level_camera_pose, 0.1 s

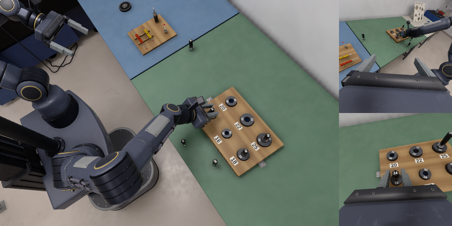R 57 853 349, 69 64 33, 44 0 -90, 30. L -413 615 541, 82 49 -30, -22 -22 -95, 110. Base. Camera 925, -12 92 37, 99 13 0
R514713337569564533544500410030 L397654385582549470478478405110 B500500500

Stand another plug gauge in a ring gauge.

R514705337569564534544500410038
